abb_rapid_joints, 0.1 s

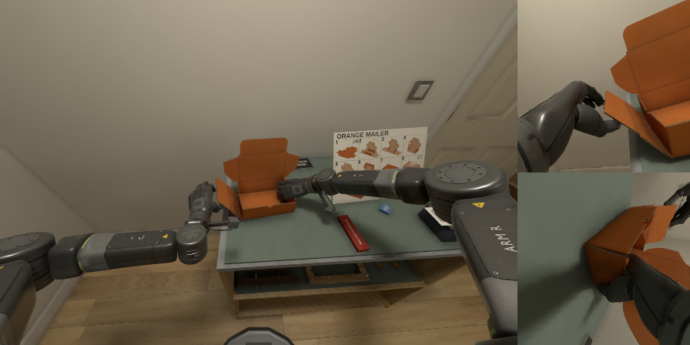R joints 93 30 -128 72 -7 15 29, 630 -129 837, 75 9 -66, -27 95 -18, 4, tips 15 45 123, 20 65 123, 4 62 124, -12 60 120, -28 66 109. L joints 63 46 -93 123 -18 -84 111, 508 155 927, 66 -8 -75, -74 -27 -62, 42, tips 34 -22 124, 16 -77 125, 4 -81 125, -12 -81 122, -27 -83 109. Torso joints 296. Base. Head 0 38. Camera 95 1 1397, 76 0 -64, 0 -100 0
T_ROB_R: MoveAbsJ [92.5,30.5,-127.7,72.1,-7.4,15.4,28.9], vmax, fine, tool0;
T_ROB_R: g_MoveTo 3.6;
T_ROB_R: Set_thumb [14.8,44.9,122.8];
T_ROB_R: Set_index [20.3,65.0,123.5];
T_ROB_R: Set_middle [3.8,61.9,124.0];
T_ROB_R: Set_ring [-12.3,60.0,120.5];
T_ROB_R: Set_little [-27.8,66.0,109.1];
T_ROB_L: MoveAbsJ [63.0,46.5,-92.8,123.3,-18.2,-83.6,111.1], vmax, fine, tool0;
T_ROB_L: g_MoveTo 42.1;
T_ROB_L: Set_thumb [34.0,-21.6,123.7];
T_ROB_L: Set_index [15.6,-77.0,125.1];
T_ROB_L: Set_middle [3.7,-80.6,125.5];
T_ROB_L: Set_ring [-12.5,-81.2,121.6];
T_ROB_L: Set_little [-27.4,-82.9,109.1];
Set_torso [296.5];
Set_base [0.0,0.0,0.0];
Set_head [-0.1,38.0];

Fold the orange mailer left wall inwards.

T_ROB_R: MoveAbsJ [91.2,30.4,-127.0,71.4,-7.7,15.9,27.9], vmax, fine, tool0;
T_ROB_R: g_MoveTo 0.0;
T_ROB_R: Set_thumb [19.8,77.0,103.3];
T_ROB_R: Set_index [20.5,54.4,121.0];
T_ROB_R: Set_middle [4.9,53.6,120.9];
T_ROB_R: Set_ring [-12.2,61.9,121.2];
T_ROB_R: Set_little [-27.7,65.8,109.1];
T_ROB_L: MoveAbsJ [60.9,45.8,-96.0,121.7,-24.7,-88.7,113.8], vmax, fine, tool0;
T_ROB_L: g_MoveTo 48.9;
T_ROB_L: Set_thumb [21.0,-14.6,124.7];
T_ROB_L: Set_index [20.6,-80.0,125.1];
T_ROB_L: Set_middle [4.0,-80.9,125.5];
T_ROB_L: Set_ring [-12.5,-81.3,121.7];
T_ROB_L: Set_little [-27.5,-83.0,109.1];
Set_head [-0.2,38.0];
